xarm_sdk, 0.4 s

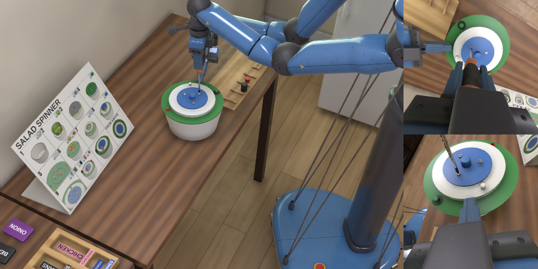R 559 -257 132, 26 78 -57, 95 -32 1, 0. L 565 -177 279, -1 -1 -100, 29 96 -2, 30. Base. Camera 651 1219 1458, -5 -67 -74, -100 6 0
right.set_servo_cartesian([558.5, -256.8, 132.1, 179.4, -55.3, 72.0])
right.set_gripper_position(0)
left.set_servo_cartesian([564.9, -176.9, 279.0, -179.1, -0.3, 163.1])
left.set_gripper_position(269)
base.move(0.0, 0.0, 0.0)

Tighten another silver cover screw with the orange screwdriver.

right.set_servo_cartesian([558.7, -256.5, 126.8, 179.8, -54.9, 71.6])
right.set_gripper_position(2)
left.set_servo_cartesian([566.7, -178.4, 280.0, -179.3, -0.5, 214.0])
left.set_gripper_position(3)
base.move(-0.1, 0.1, 0.0)
